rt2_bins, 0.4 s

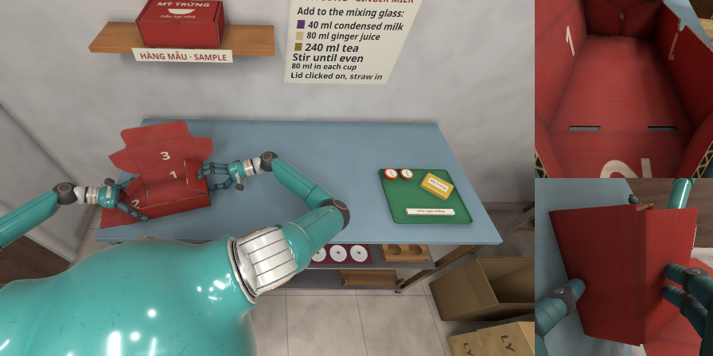R 467 -132 61, 4 96 -26, 1 26 97, 75, tips 0 -47 145, 12 45 147, -12 45 146. L 468 86 25, -2 -92 -40, -100 1 2, 126, tips 0 86 140, 12 -88 139, -12 -84 142. Base. Camera -121 -193 833, 57 -16 -80, -24 -97 2

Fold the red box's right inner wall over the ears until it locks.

0 128 128 128 128 128 128 110 128 128 128 128 128 128 128 128 128 128 128 128 128 128 128 0 128 128 128 128 129 129 128 129 128 128 128 128
